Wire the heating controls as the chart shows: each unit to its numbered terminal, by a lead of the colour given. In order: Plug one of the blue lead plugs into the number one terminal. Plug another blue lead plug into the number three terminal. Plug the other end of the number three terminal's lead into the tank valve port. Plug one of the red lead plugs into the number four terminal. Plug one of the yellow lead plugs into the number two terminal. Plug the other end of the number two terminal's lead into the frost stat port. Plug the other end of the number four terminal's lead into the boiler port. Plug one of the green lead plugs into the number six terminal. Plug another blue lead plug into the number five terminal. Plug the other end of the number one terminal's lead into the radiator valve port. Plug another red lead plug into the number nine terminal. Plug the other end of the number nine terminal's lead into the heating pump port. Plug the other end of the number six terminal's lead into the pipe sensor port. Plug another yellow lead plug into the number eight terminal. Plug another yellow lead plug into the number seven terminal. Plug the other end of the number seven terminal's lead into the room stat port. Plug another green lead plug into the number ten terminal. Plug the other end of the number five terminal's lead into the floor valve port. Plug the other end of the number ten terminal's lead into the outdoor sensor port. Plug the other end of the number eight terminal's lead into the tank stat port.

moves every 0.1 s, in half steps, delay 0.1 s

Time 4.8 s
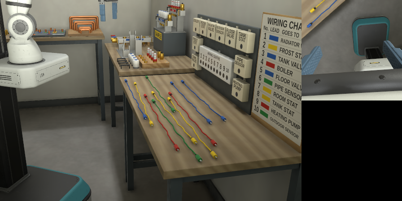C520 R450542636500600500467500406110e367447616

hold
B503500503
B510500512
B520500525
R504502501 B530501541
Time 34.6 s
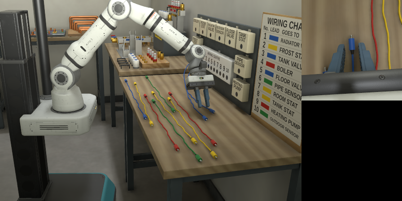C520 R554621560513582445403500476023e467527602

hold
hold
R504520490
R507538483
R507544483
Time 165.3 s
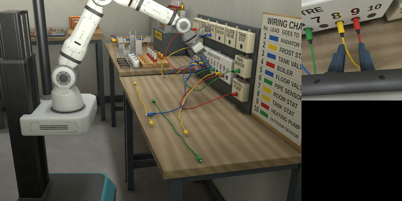C520 R565593621556583503505500400022e447513613

R432494430500540500500
R432500428500540500500
R433506426500540500500
R435510427498540500500
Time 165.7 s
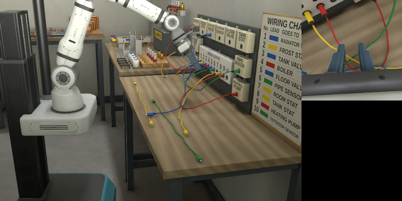C520 R551592607556582488478501402022e435508611

R437512425498540502500
R437514425500538502500
R437518425500540500500
R437522427500540500500
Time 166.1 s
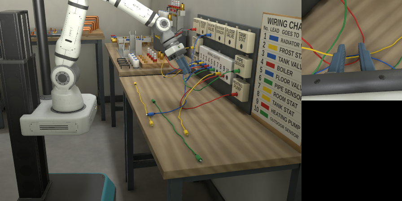C520 R538595591550582473452500412022e427505609

R439524427500540500500
R441528428500540500500
R441530428498540500500
R440532430498540502500
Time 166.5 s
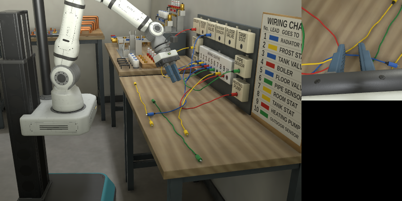C520 R526600577541582460430501429022e423504607

R440536430500540502500
R442540430500538500500
R444544432500538500500
R444546434498540500500
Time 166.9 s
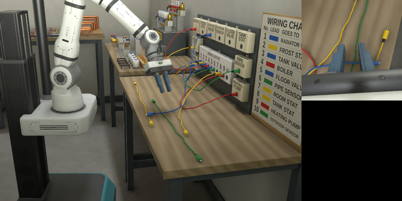C520 R514608562529582450413500451022e423504605

R443548438498540500500
R446548443500536500500
R450548447500530502500
R464536460500520502500
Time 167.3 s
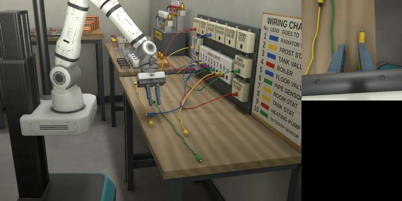C520 R503618550515582445403501475022e428506602

R481520481500510500500
hold
hold
hold
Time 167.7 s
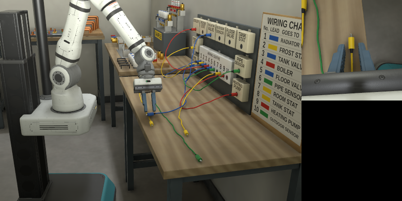C520 R499621546511582444402500482022e431507599

R500498500
R500502498
R504520488500504500500
R505538479500508500500
R507542479
R504534488500504500500
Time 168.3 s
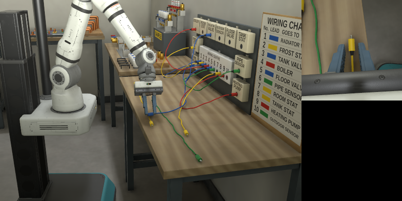C520 R500625544509582443401500484022e435508597

R501528496
R500528500
R498518500
hold
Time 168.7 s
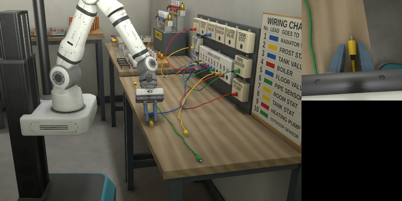C520 R500632542508582443401500486022e441511595

hold
R500500500500500500477
hold
hold
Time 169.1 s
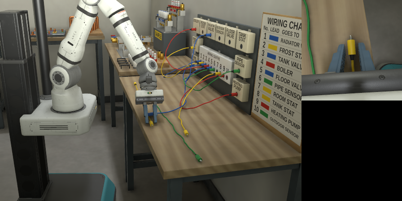C520 R500633542508582443401500486022e441511595

hold
hold
hold
hold
hold
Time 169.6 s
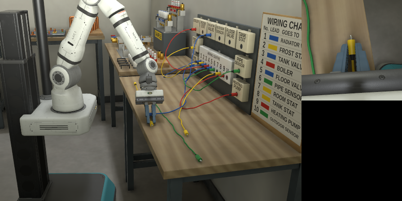C520 R500633542508582443401500486011e441511595

R477492494
R455482491
R453462490
R470444495
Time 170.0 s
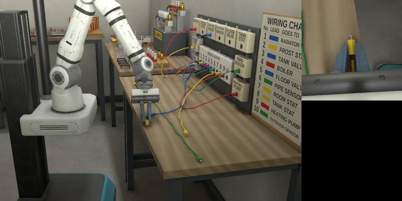C520 R494630541508582443401500486011e438510595

R489428502500496502500
R508418513500488500500
R527420535500476500500
R542426551500468500500
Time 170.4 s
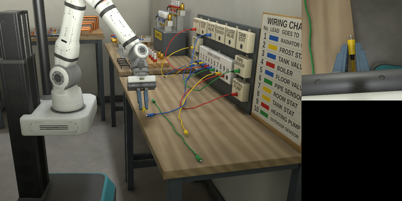C520 R493615543511582444402500480011e425505600

R552438565500462500500
R557450572500462500500
R559460574500460500500
R561466577500460500500
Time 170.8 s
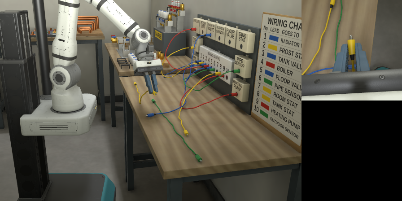C520 R504603556525582448410500456011e415503605

R562470579500460500500
R564476583502462500500
R564480583502462500500
R564484583500460498500
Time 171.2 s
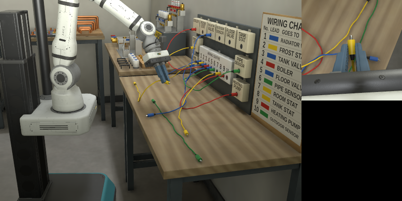C520 R517598573538582457426499433011e415503607

R564488583500460498500
R564492583502460500500
R564494583502460500500
R563498585500460500500
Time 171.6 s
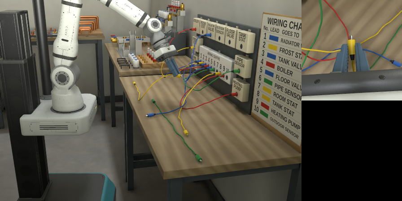C520 R530595590548582470447500415011e419503608

R563500585500460498500
R563504585500462500500
R564508583502462500500
R563512585502460500500
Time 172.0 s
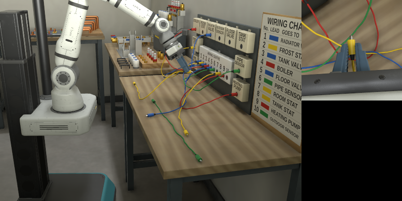C520 R543595607555582483472499404011e427505610

R564514583502460498500
R562516583500460498500
R562520579500462498500
R563524577500462500500
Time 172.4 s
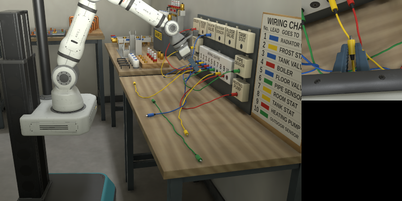C520 R556599624557582500500500400011e438509613

R562526567500468500500
R558526554500474500500
R535516532
R512506512502494498500
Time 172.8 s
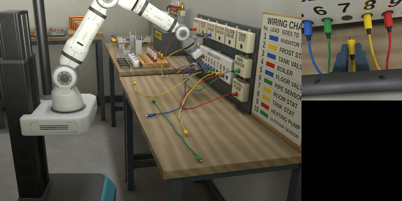C520 R568604637556582511521499402011e451515617

hold
hold
hold
R500500500
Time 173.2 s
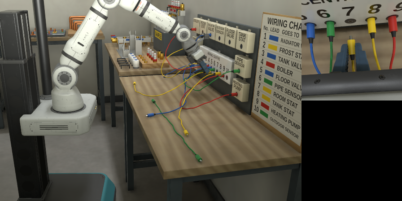C520 R569604637556582513522500402011e453516617

hold
R506500501500500502500
R518498503
R530498505499500504500
R532498505
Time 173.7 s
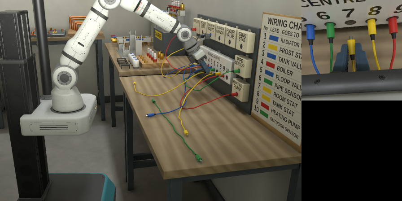C520 R570604637556582513522500402011e454517617

R527500506500500500500
R521500505
R519502505501500496500
R519502505
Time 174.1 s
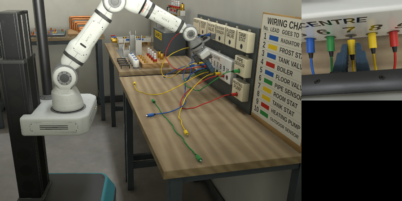C520 R576604638555583512522500402011e459521618

R521502505
R521502505501500496500
R517504505
hold
